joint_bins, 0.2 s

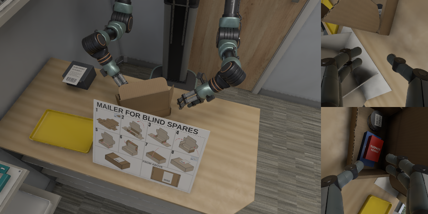R joints 28 3 88 35 -99 -35, 603 -136 124, 24 52 -82, 65 55 53, 41, tips 0 -29 145, 12 29 146, -12 29 146. L joints 36 6 76 43 -97 -47, 633 140 138, 20 -60 -77, -50 62 -61, 46, tips 0 32 146, 12 -31 147, -12 -31 147. Torso joints 741. Base. Camera 1144 134 905, -52 -10 -84, -22 98 1

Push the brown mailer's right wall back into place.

128 137 127 138 128 154 75 128 129 128 128 127 128 128 127 128 152 134 82 149 137 131 87 128 128 128 128 128 128 128 128 128 128 128 128 128
